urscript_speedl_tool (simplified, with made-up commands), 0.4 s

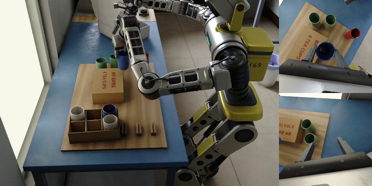R -110 696 1415, -50 83 -24, -43 0 90, 77. L -66 673 1174, -15 91 40, 94 0 35, 56. Base. Camera 860, 1 61 79, 100 -1 0

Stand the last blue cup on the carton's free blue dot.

right: speedl(in_tool([0.000, 0.000, 0.000, 0.00, 0.00, 0.00]), a=5)
right: rq_move(76)
left: speedl(in_tool([-0.168, -0.142, -0.077, 0.13, 0.01, -0.31]), a=5)
left: rq_move(135)
set_base([0.000, 0.000, 0.000])
